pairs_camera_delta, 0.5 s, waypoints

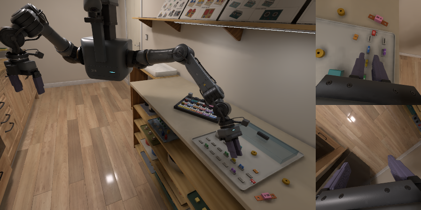R -549 -66 685, -5 88 47, 99 10 -9, 94. L 351 220 717, 25 96 -14, -90 17 -41, 22. Base. Camera 572, 5 -88 -47

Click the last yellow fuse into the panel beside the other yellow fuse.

R: position x=+0 y=+0 z=+0 | L: position x=+0 y=+21 z=+12
